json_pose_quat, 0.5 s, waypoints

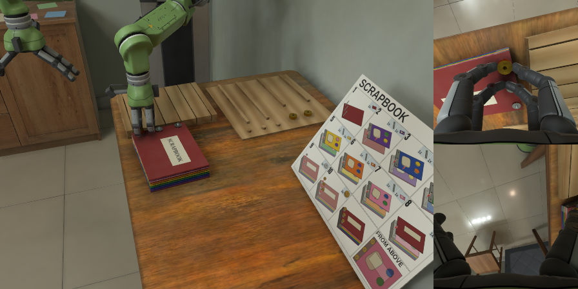R 549 -300 197, 0 0 -100, -7 100 0, 126, tips 18 -100 127, 18 103 129, -18 101 129, -18 -103 128. L 570 -13 61, 0 0 -100, -99 -13 0, 20, tips 18 16 146, 18 -20 146, -18 -6 144, -18 6 143. Base. Camera 1448 226 654, -81 -3 -59, -4 100 0
{"right": {"position": [0.549, -0.300, 0.197], "rotation": [0.001, -0.037, 0.999, -0.001], "gripper": 0.126, "thumb": [0.018, -0.100, 0.127], "index": [0.018, 0.103, 0.129], "middle": [-0.018, 0.101, 0.129], "ring": [-0.018, -0.103, 0.128]}, "left": {"position": [0.570, -0.013, 0.061], "rotation": [0.002, -0.753, 0.658, 0.000], "gripper": 0.020, "thumb": [0.018, 0.016, 0.146], "index": [0.018, -0.020, 0.146], "middle": [-0.018, -0.006, 0.144], "ring": [-0.018, 0.006, 0.143]}, "base": [0.000, 0.000, 0.000]}

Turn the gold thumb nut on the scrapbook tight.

{"right": {"thumb": [0.018, -0.101, 0.127], "middle": [-0.018, 0.102, 0.129], "ring": [-0.018, -0.102, 0.128]}, "left": {"position": [0.570, -0.013, 0.059], "gripper": 0.004, "thumb": [0.018, -0.002, 0.138], "index": [0.018, 0.006, 0.135], "middle": [-0.018, 0.011, 0.135], "ring": [-0.018, -0.011, 0.135]}}
